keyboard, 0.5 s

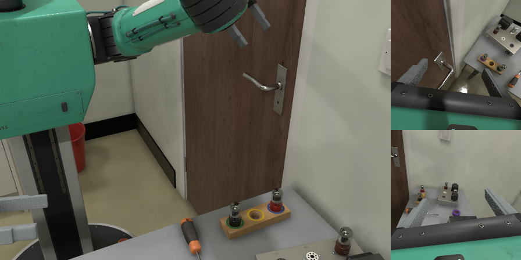R -242 421 439, 97 7 23, 24 -36 -90, 110. L 152 348 1036, 60 73 -33, -60 14 -79, 107. Camera 768, 0 53 85, 100 1 0

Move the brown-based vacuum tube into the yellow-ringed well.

L> d18 f49 s66 i3 e13 j6 x12
